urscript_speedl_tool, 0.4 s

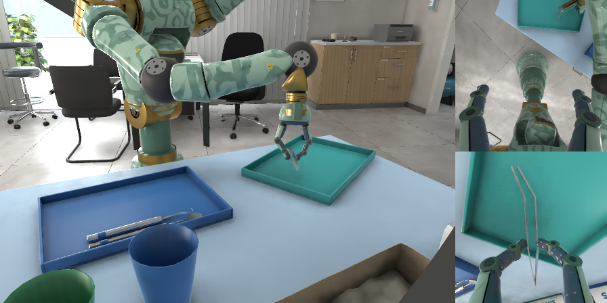R 123 237 572, -2 98 -20, 100 1 -9, 8, tips 0 -9 96, 0 10 97. L 70 -55 791, 0 100 0, -60 0 -80, 83, tips 0 50 96, 0 -49 97. Camera 1185, 0 37 93, 100 -1 0

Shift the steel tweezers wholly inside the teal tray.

speedl(in_tool([0.005, 0.015, -0.013, -0.09, 0.04, -0.71]), a=5) # right
rq_move(255) # right
set_thumb([0.000, 0.000, 0.000]) # right
set_index([0.000, 0.000, 0.000]) # right
speedl(in_tool([0.000, 0.000, 0.000, 0.00, 0.00, 0.00]), a=5) # left
rq_move(0) # left
set_thumb([0.000, 0.000, 0.000]) # left
set_index([0.000, 0.000, 0.000]) # left
